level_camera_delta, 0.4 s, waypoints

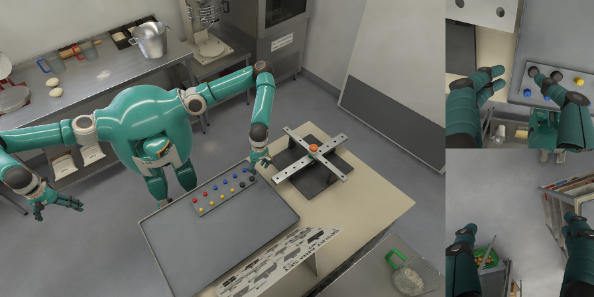R -707 878 475, -1 100 0, 96 1 29, 126, tips 0 -75 146, 12 74 147, -12 74 147. L 60 1011 717, 1 100 0, -75 1 -66, 44, tips 0 31 146, 12 -30 147, -12 -30 147. Base. Camera 1099, -8 76 64, 99 10 0

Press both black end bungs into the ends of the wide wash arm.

Ri500500500m500500500 L467522491500487501501t500499500i500500500m500500500
